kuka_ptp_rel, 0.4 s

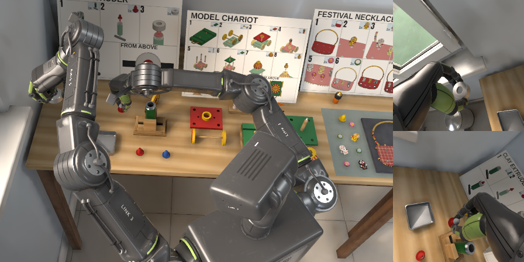R joints 110 -1 -84 66 -103 82 -125, 548 110 165, -1 0 -100, 97 24 -1, 1, tips 15 35 124, 16 58 126, 7 44 65, -10 41 57, -21 40 52. L joints 138 19 -124 53 96 -110 90, 547 289 300, 0 -1 -100, -26 -97 1, 32, tips 15 -24 124, 23 -71 125, 6 -69 124, -10 -43 56, -22 -42 51. Torso joints 221. Base. Camera -202 369 1132, 48 -35 -81, -49 -87 9

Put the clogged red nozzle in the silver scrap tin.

R: PTP_REL {A1 -2.72, A2 -10.10, A3 -5.05, A4 -9.71, A5 0.60, A6 -7.48, A7 -1.53}
R: GRIP(0.4)
R: SET_middle({middle_x 0.1, middle_y 1.1, middle_z -0.5})
R: SET_ring({ring_x 0.2, ring_y 1.4, ring_z -0.9})
R: SET_little({little_x -0.5, little_y 1.2, little_z -1.2})
L: PTP_REL {A1 -0.08, A2 -0.13, A3 0.00, A4 -0.09, A5 0.01, A6 -0.01, A7 0.03}
L: GRIP(16.9)
L: SET_index({index_x 0.3, index_y 0.9, index_z 0.8})
